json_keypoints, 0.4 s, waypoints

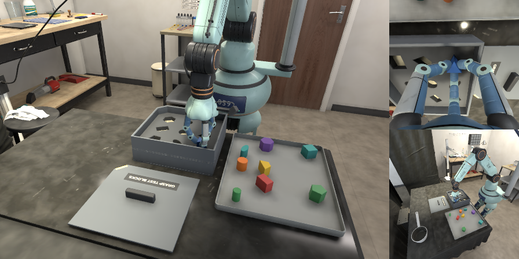R 451 -18 852, -3 1 -100, 87 -49 -3, 13, tips 0 -14 146, 13 8 146, -12 7 146. Base. Camera 1091 143 1280, -83 -23 -51, -29 96 3
{"arm": {"points": [455.0, -19.2, 972.3, 436.8, -9.4, 852.9, 465.4, -25.6, 851.8], "thumb": [0.0, -14.2, 146.4], "index": [12.8, 7.6, 146.3], "middle": [-12.3, 7.3, 146.1]}, "base": [0.0, 0.0, 0.000]}

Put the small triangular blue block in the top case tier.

{"arm": {"points": [454.9, -19.1, 965.1, 442.3, -12.5, 845.5, 459.9, -22.5, 844.8], "thumb": [0.0, -4.7, 141.5], "index": [0.7, 0.3, 139.5], "middle": [-1.0, 0.8, 139.7]}, "base": [-0.2, 0.0, 0.000]}
